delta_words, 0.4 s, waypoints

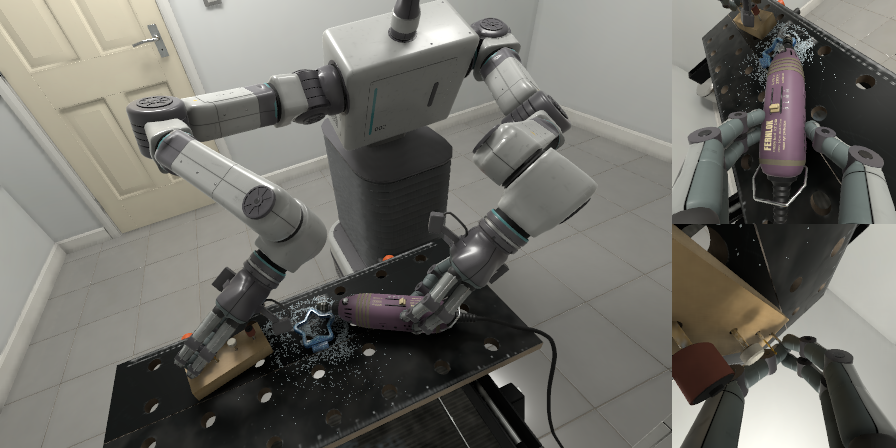R -274 417 245, -70 44 -57, 20 -64 -74, 0, tips 0 -5 145, 12 6 146, -12 3 146. L 51 431 308, -72 68 -16, 18 40 90, 42, tips 0 30 145, 12 -28 146, -12 -30 147. Camera 466, -10 63 77, 99 16 0

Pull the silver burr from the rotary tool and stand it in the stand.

R down 4t500504498i500496498m500497499 L right 0 close 15t500477492i500516496m500518495
